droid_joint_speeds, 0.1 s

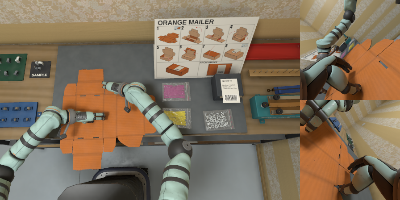R joints 52 27 -43 71 86 -47 -30, 600 -31 830, 26 19 -95, 36 89 28, 47, tips 12 10 105, 18 69 106, 4 69 105. L joints 35 32 -35 98 94 -66 -25, 452 31 833, 6 -30 -95, -17 94 -31, 45, tips 13 -12 104, 18 -70 105, 4 -69 105. Torso joints 248. Base. Camera 256 -208 1808, 28 0 -96, -2 -100 0

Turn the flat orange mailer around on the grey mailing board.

[-0.23, 0.31, 0.10, 0.38, 0.55, -0.31, -0.34, 0.27, 0.000, 0.000, 0.000, 0.000, 0.000, 0.000, 0.000, 0.000, 0.000, 0.00, 0.01, 0.01, -0.01, 0.02, 0.00, -0.01, 0.30, -0.004, 0.013, -0.004, 0.000, 0.000, 0.000, 0.000, 0.000, 0.000, 0.000, 0.000, 0.000, 0.00]
